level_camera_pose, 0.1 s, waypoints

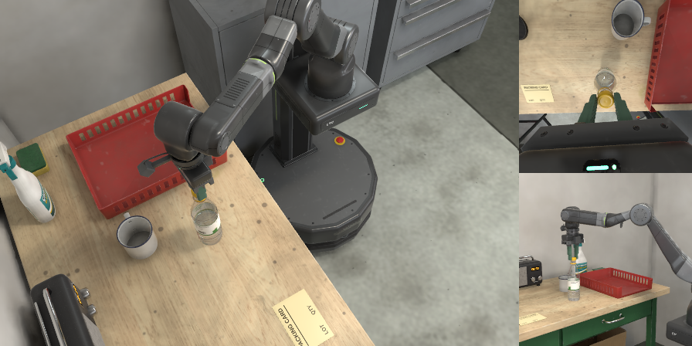R -184 953 595, 0 100 0, -55 0 84, 31. Camera 2083, -4 83 55, 100 5 0
R454738399500600500445500584031

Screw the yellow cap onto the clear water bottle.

R454739399500600500445500584021
